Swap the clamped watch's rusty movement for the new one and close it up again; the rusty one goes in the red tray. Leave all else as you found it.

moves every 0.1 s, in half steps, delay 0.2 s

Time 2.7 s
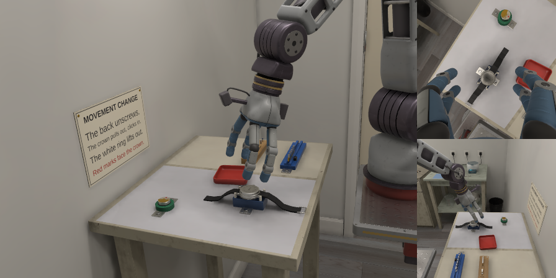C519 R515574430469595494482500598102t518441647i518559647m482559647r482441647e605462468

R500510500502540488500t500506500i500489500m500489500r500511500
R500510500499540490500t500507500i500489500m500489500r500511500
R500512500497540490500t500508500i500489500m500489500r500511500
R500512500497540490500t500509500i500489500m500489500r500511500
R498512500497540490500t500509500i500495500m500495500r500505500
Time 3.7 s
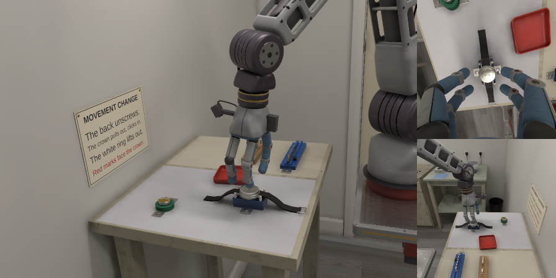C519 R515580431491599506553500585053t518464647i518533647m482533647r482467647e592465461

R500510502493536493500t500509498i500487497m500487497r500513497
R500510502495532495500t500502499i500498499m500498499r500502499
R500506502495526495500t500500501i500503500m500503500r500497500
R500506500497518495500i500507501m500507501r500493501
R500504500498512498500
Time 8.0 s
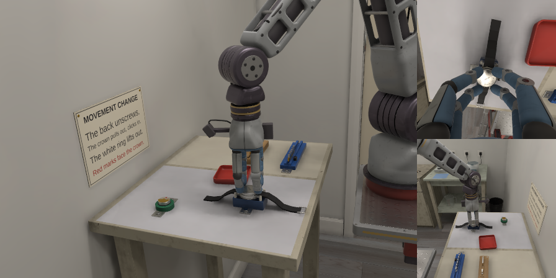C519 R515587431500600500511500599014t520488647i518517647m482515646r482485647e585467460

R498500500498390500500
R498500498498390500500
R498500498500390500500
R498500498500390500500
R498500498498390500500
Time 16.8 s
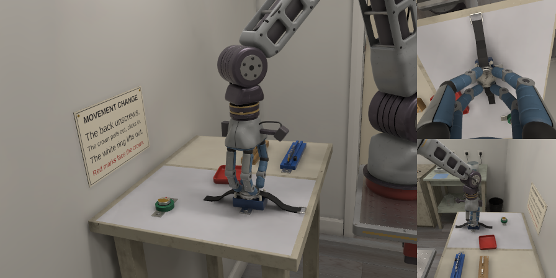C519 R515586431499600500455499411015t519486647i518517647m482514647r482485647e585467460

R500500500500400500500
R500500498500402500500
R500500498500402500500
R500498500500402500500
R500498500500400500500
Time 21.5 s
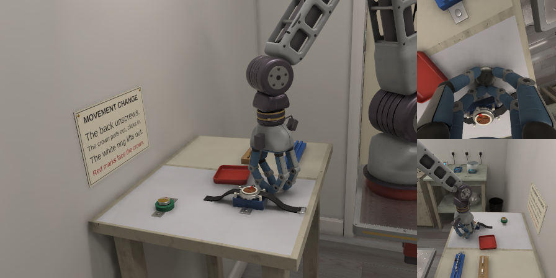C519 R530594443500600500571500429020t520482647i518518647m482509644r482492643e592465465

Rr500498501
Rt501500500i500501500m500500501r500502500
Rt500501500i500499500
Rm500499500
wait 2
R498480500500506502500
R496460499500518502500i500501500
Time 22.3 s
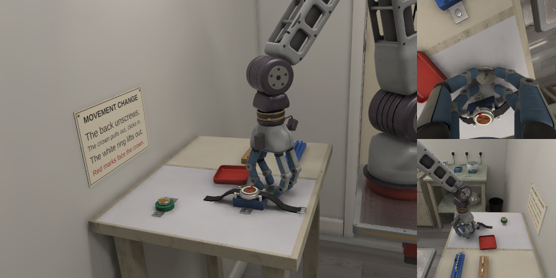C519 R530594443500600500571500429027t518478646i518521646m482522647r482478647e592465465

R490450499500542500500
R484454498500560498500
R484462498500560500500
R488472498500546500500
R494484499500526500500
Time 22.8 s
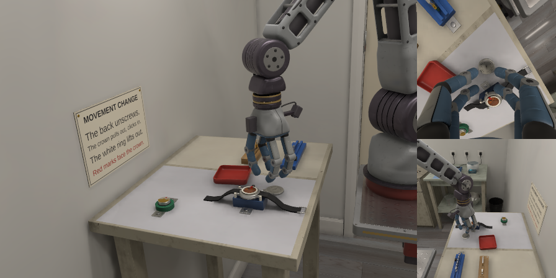C519 R528584443500600500544500410028t518478646i518522646m482521647r482478647e598464467

hold
hold
hold
Rt500497501i500502501m500503501r500498501
Rt500485504i500515504m500516504r500485504
Rt500467505i500533504m500534504r500467504
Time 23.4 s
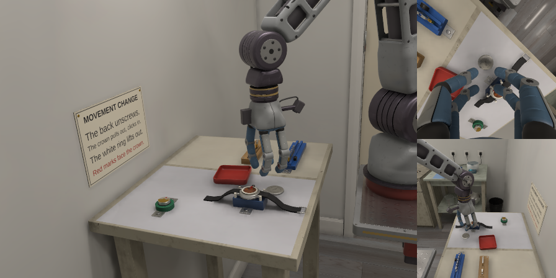C519 R526581442500600500529500404028t518478646i518522646m482521647r482478647e599463467

Rt500458501i500544500m500545500r500458500
Rt500465497i500538496m500538496r500462496
Rt500479495
Rt500489497
Rt500495498
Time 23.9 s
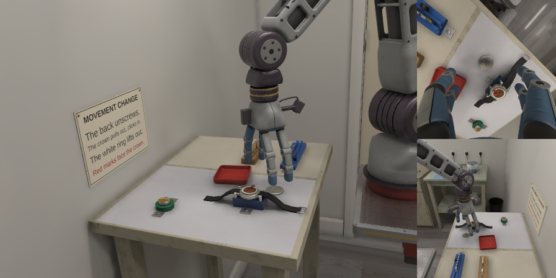C519 R526581442500600500529500404120t518432649i518568648m482569649r482433649e599463467

hold
Rt500501500
R498500500500508500500t500505500i500496500m500497500r500503500
R498502500500520500500t500509500i500493500m500493500r500507500
R496502499500536500500t500510500i500490500m500490500r500510500
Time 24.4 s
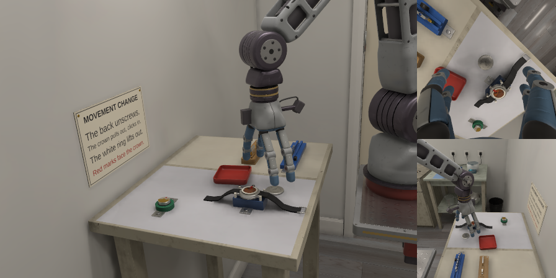C519 R526581442500600500529500404126t518425646i518574647m482574647r482426647e599463467

R494504499500552500500t500510500i500490500m500490500r500510500
R492504499500562500500t500508500i500490500m500490500r500510500
R494504499500564500500t500507500i500489500m500490500r500511500
R494504499500566500500t500505500i500489500m500490500r500511500
R494504499500566500500t500505500i500489500m500490500r500511500
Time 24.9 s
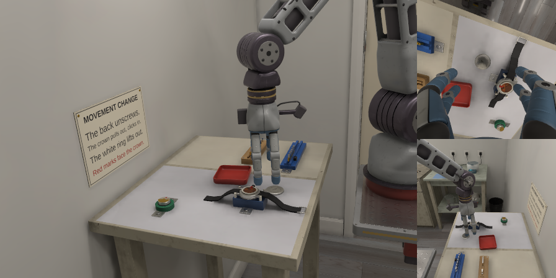C519 R525582442500600500487500401102t518441647i518559647m482559647r482441647e597464467

R492504499500566500500t500506500i500489498m500490500r500511499
R492504499500566500500t500507500i500489493m500489496r500511494
R494504499500566500500t500508500i500489489m500489492r500511490
R494504499500566500500t500509497i500489486m500489487r500511486
R494504499500566500500t500509494i500490490m500490487r500510489
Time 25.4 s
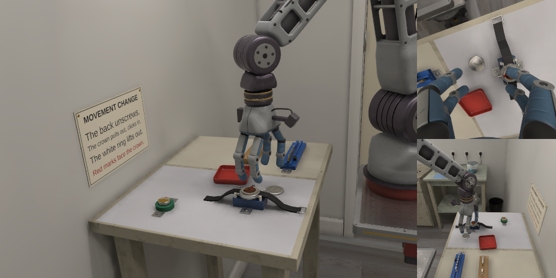C519 R523583442500600499432499426075t518450647i518541643m482543645r482459644e595464466

R492504499500566500500t500509491i500490494m500491491r500510493
R492504499500566500500t500509488i500490498m500491495r500510497
R494504499500566500500t500509489m500490498r500506499
R494504499500566500500t500509493i500495500m500495500r500505500
R494504499500566500500t500508497i500495500m500495500r500505500
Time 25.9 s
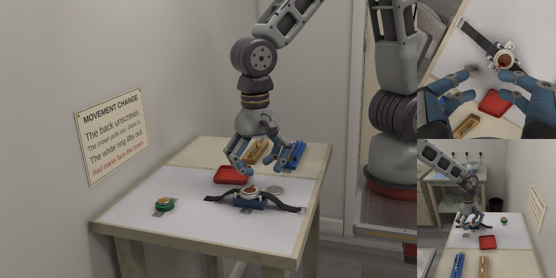C519 R521584442500600499402499478043t518466635i518525631m482527631r482475631e593465465

R494506499500562500500t500506499m500496500
R494508499500552500500t500505500m500496500
R496512499500540500500t500506500
R498516500500526500500
R498518500500512500500t500501500i500498500m500499500r500502500
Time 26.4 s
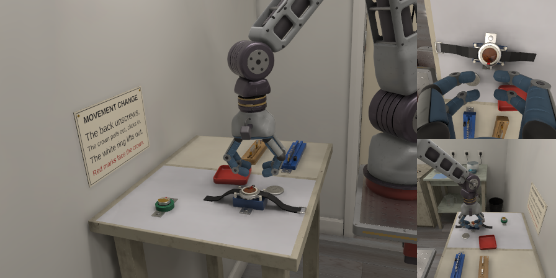C519 R520586442500600499405500531027t518476630i518519630m482520630r482480630e591465465

R500520500500504500500t500502499i500494498m500494498r500506498
R500520500t500501500i500501500m500500501r500500501
R500518500m500501500r500499500
R500514500t500501501i500503501m500503501r500497501
hold
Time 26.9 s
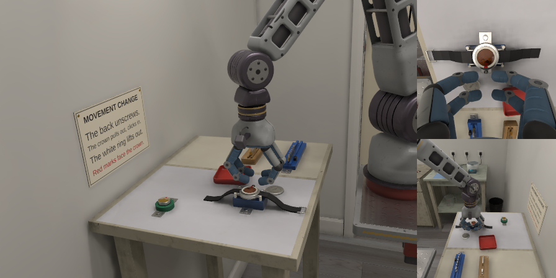C519 R520591442499600499408500540020t518480630i518516630m482516630r482484630e588466464

hold
hold
R500504500t500504500i500497500m500497500r500504500
R500508500502500498500t500506500i500495500m500495500r500505500
Rr500505500
R500502500t500504500i500495500m500495500r500505500
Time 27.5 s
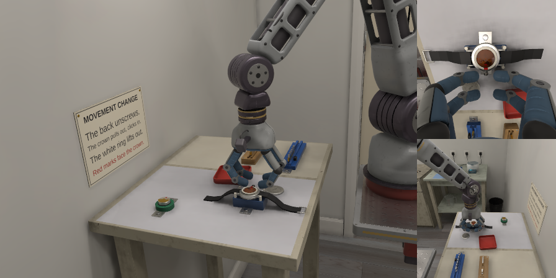C519 R520593442499600499408500539021t518482631i518518630m482518631r482482631e586467463

Rt500503500i500495500m500495500r500505500
Rt500503500i500495500m500495500r500505500
Rt500503500i500495500m500495500r500505500
Rt500504500i500495500m500495500r500505500
Rt500499499i500499500m500495500r500505500
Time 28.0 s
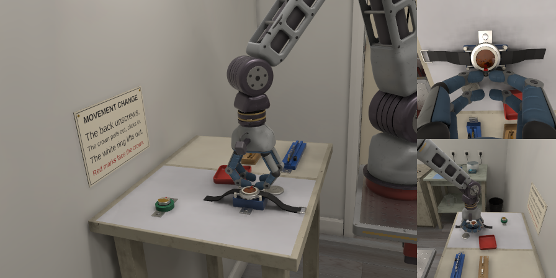C519 R520593442500600500408500539007t518488631i518512631m482512631r482489631e585467463

Rt500502497i500495497m500496497r500504497
Rt500509493i500486490m500488491r500513491
Rt500515489i500478483m500480483r500520483
Rt500515490i500477483m500479483r500521483
Rt500515490i500476483m500478483r500522483
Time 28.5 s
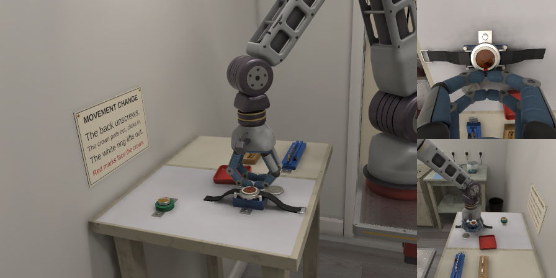C519 R520593442500600500408500540003t518490630i518509630m482506630r482494630e585467463

hold
Ri500476482
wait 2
R502502502
R503502505
R505502509
R505502511
R503500508
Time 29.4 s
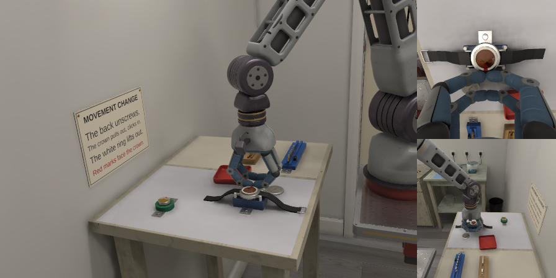C519 R520593442500600500408500540000t518492629i518508630m482505628r482495629e586467463

R501500504
R501500504
R502502502i500475480
hold
hold
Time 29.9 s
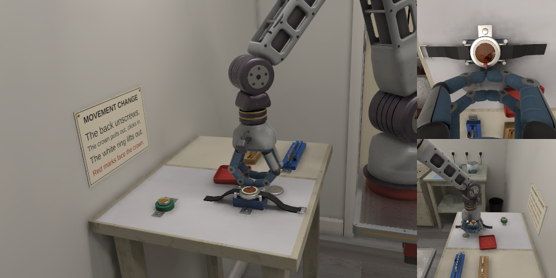C519 R520593444500600500408500540000t518492630i518508631m482505628r482495629e586467464

hold
Rt500508495i500486491m500488493r500512493
Rt500501500i500499500m500499500r500501500
Rt500499500i500501500m500501500r500499500
hold
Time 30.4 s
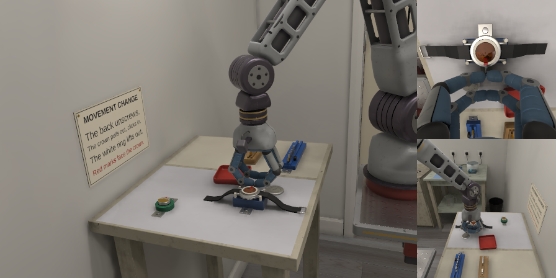C519 R521593444500600500408500540000t518491630i518508631m482505629r482495629e586467464

Rt500498500i500501500m500500499r500500499
Ri500501500m500500499r500500499
Rt500495500i500505500m500504500r500496500
Rt500494500i500508500m500507501r500492501
Rt501496500m500507501r500492501
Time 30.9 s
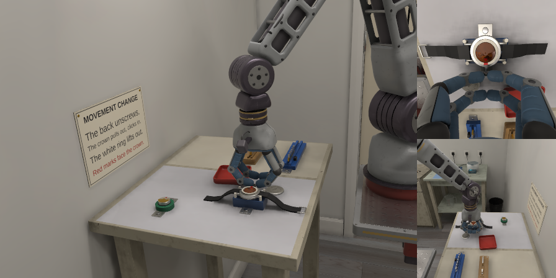C519 R521593444500600500408500539005t518489630i518510631m482507629r482493629e586467464

Ri500503500m500505501
Rm500503501
hold
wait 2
R498480498496508501500t500497500i500503499m500504500r500497500
R495462493491518505500t500493500i500506500m500507500r500493500
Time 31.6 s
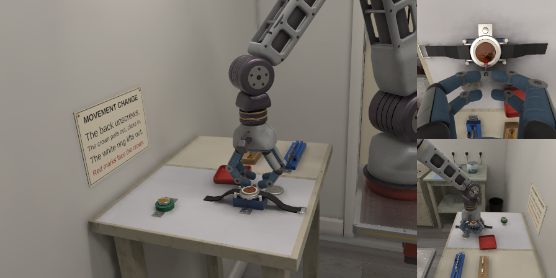C519 R521594444500600500408500539016t519484630i518516631m482515630r482485630e586467464

R486464482486532510500t500492501i500507500m500508500r500492501
R480480471480546513500
R478490467478554515500t500498500i500503500
R479496465479556519500r500499500
R479500463483556522500
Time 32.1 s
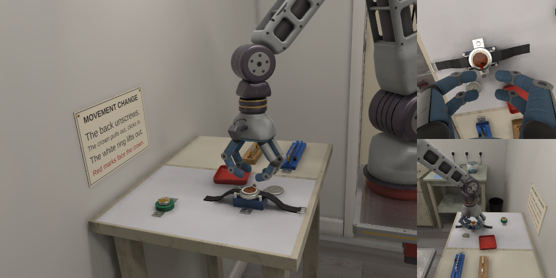C519 R518587440493599491419499559030t519477631i518522631m482523631r482477631e592465466

R479500465485554522500
R480502469487542518500
R485506476492530515500
R492506487497516508500
hold
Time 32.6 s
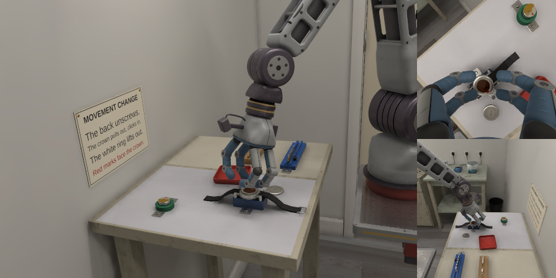C519 R511587431470594485455500589031t519476630i518524631m482524631r482477631e595464465

hold
hold
R500502500
R498506500500500502500
R498508500
R500508500
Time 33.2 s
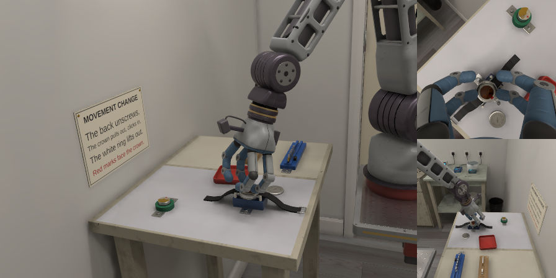C519 R510587429465593486462500592031t519476630i518524631m482524631r482477631e595464464

R500508500
R500510500
R500508500
R500500500
hold
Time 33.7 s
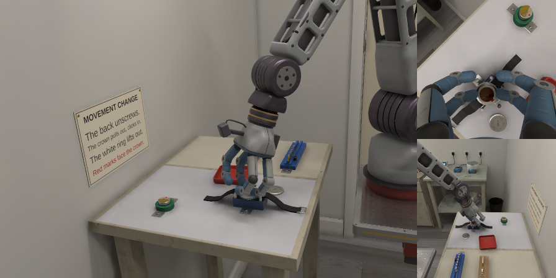C519 R510589429465592486462500592031t519476630i518524631m482524630r482477630e593465463

hold
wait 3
R504500503t500502500i500499500m500499500r500501500
R506500503t500505500i500495500m500495500r500505500
Rt500505500
Ri500495500m500495500r500505500
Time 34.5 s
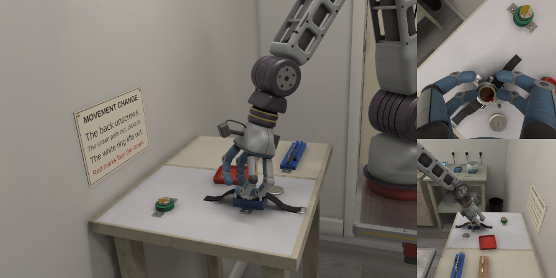C519 R510589429465592486462500592031t519477630i518524631m482524630r482477630e594465464

Rt500502500i500497500m500500499r500500499
R500502500t500497500i500499499m500498499r500502499
Rt500499499i500497498m500495497r500505497
Rt500502498i500494497m500491497r500509497
Ri500493497m500490496r500510496
hold
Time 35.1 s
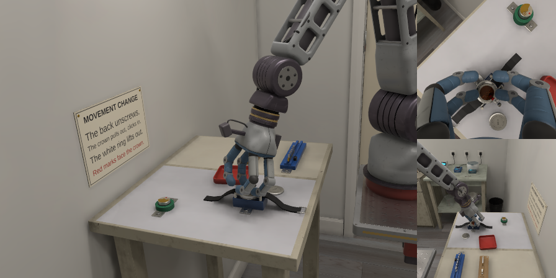C519 R511589429465592486462500592022t519480630i518517630m482522631r482479631e594465464

hold
R500496500i500499500
R500490500
R500484500
R498480498
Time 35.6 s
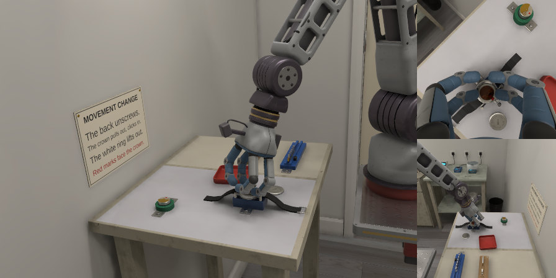C519 R511589429465593486462500592011t519483628i518511627m482522631r482479631e594465464

R491480489
R481482475
R467490457
R455498443
R455514443
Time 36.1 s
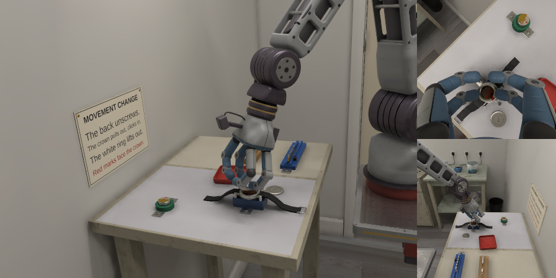C519 R509585427465592486462499592011t519484628i518511627m482522631r482479631e596464464

R464528453
R478542471
R488550486
R497546495
R498534498
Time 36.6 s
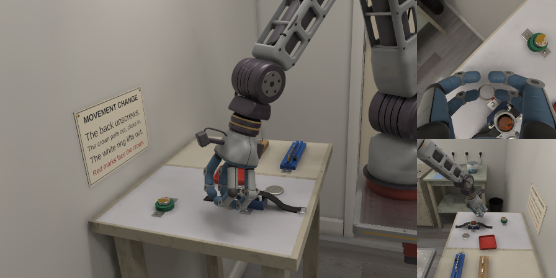C519 R499589414465593486462499592011t519484628i518511627m482522631r482479631e583469456

R500518500
hold
hold
hold
Rt500499500i500502500m500491496r500509496
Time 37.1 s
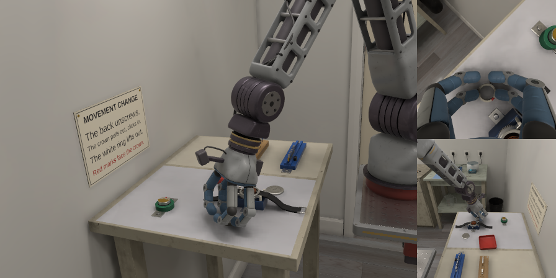C519 R499597414465592486462500592011t519484628i518511627m482522631r482479631e579471453

Rt500496501i500507502m500496498r500504498
Rt500493502i500512503m500502500r500498500
Rt500492502i500513503m500504500r500496500
Rr500495500
Rr500497500
Rm500501500
hold
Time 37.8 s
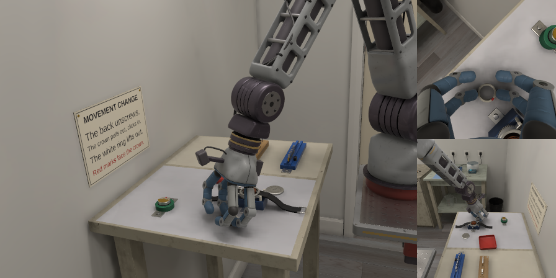C519 R499597414465592486462500592032t519475630i518524630m482525631r482476631e578471453

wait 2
R500478500t500503500i500498500m500498500r500502500
R503458505i500498499m500497499r500502499
R517446521t500504499i500494498m500494498r500506498
R531450541t500499500i500499500m500499500r500501500
R545466559t500501499i500497499m500497499r500503499
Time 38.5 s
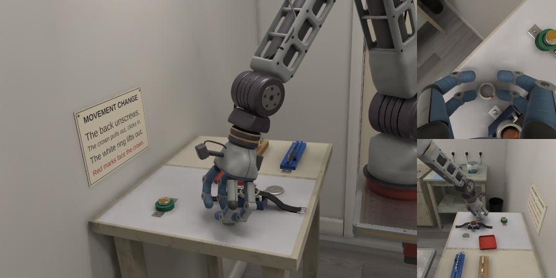C519 R499592414465592486462500592032t519476631i518524630m482524631r482476630e581469455

R552490566t500499500i500502501m500502501r500499501
R541512552r500499501
R524522532t500499501
R510518514
R503506505
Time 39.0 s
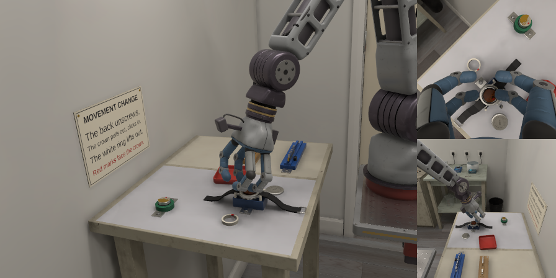C519 R509586428464592485462500592030t519477630i518522630m482522630r482478630e595464464

hold
hold
R498504498t500505500i500497500m500497500r500503500
R496506497t500506500i500494500m500493500r500505500
R498506500498500500500i500490500
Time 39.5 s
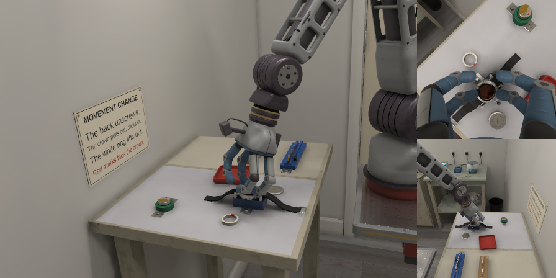C519 R511589429465592486462500592031t519477631i518523630m482523630r482477630e595464464

R500502500t500503500i500495500r500505500
Rt500502500i500495500m500500501r500500501
Rt500502500m500501500r500500499
Rt500503500m500500499r500500499
Rt500499499m500498499r500502499
Rt500500498i500497498m500495498r500505498
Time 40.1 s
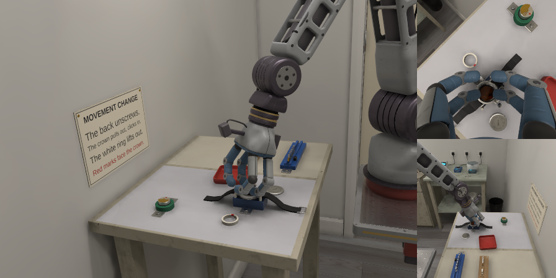C519 R510589429465592485462500592014t519484631i518514630m482519631r482481631e594465464

Rt500501498i500495497m500493497r500507497
Rt500503498i500495497m500492497r500508497
Ri500496498m500491497
Rt500502499i500497499m500490496r500509496
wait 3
R500494500
